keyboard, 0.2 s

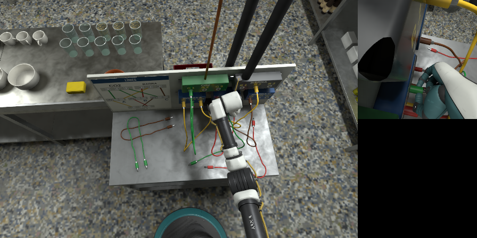R 220 988 461, -42 80 43, 86 50 -9, 2, tips 13 35 105, 18 59 108, 6 45 63, -10 43 56, -22 42 51. Base. Camera 2003, -1 93 36, 100 1 0

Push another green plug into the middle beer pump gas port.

> w3 x2
